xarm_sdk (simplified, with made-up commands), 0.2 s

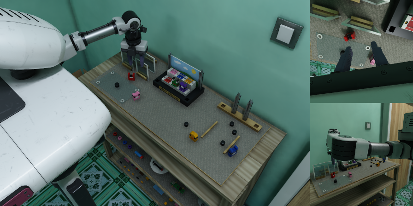R 679 251 128, 1 0 -100, 48 -88 1, 44. Base. Camera 65 -507 946, 45 48 -75, 70 -72 -4
arm.set_servo_cartesian([679.3, 251.4, 128.5, 179.7, -0.8, 28.7])
arm.set_gripper_position(340)
base.move(0.0, 0.0, 0.0)

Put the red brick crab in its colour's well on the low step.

arm.set_servo_cartesian([669.5, 281.5, 95.0, 179.9, 0.1, 32.4])
base.move(-0.1, -0.2, 0.0)
